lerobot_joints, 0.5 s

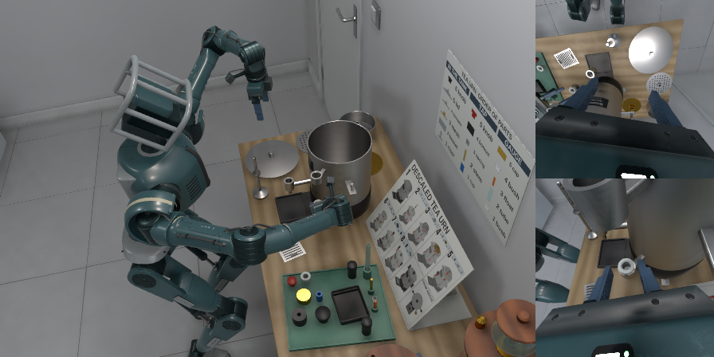R joints 100 27 -117 69 -17 66 -95, 516 -39 161, -27 74 -62, 93 36 2, 43. L joints 139 52 -100 111 127 -104 53, 346 216 366, 4 -1 -100, 15 99 0, 89. Torso joints 333. Base. Camera 518 -1146 1432, -10 69 -71, 99 2 -11
{"right_j1.pos": 100.3, "right_j2.pos": 26.8, "right_j3.pos": -116.9, "right_j4.pos": 68.9, "right_j5.pos": -17.5, "right_j6.pos": 66.5, "right_j7.pos": -95.0, "right_grip.pos": 39, "left_j1.pos": 139.2, "left_j2.pos": 52.1, "left_j3.pos": -100.5, "left_j4.pos": 111.1, "left_j5.pos": 126.6, "left_j6.pos": -104.1, "left_j7.pos": 52.6, "left_grip.pos": 81, "t1.pos": 332.6, "forward.pos": 0.0, "left.pos": 0.0, "turn_left.pos": 0.0}

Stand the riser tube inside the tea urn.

{"right_j1.pos": 106.2, "right_j2.pos": 35.8, "right_j3.pos": -122.1, "right_j4.pos": 73.7, "right_j5.pos": -25.2, "right_j6.pos": 73.7, "right_j7.pos": -99.0, "right_grip.pos": 25, "left_j1.pos": 130.3, "left_j2.pos": 62.3, "left_j3.pos": -95.0, "left_j4.pos": 128.4, "left_j5.pos": 119.6, "left_j6.pos": -89.5, "left_j7.pos": 19.1, "left_grip.pos": 29, "t1.pos": 332.6, "forward.pos": -0.2, "left.pos": 0.1, "turn_left.pos": 0.0}
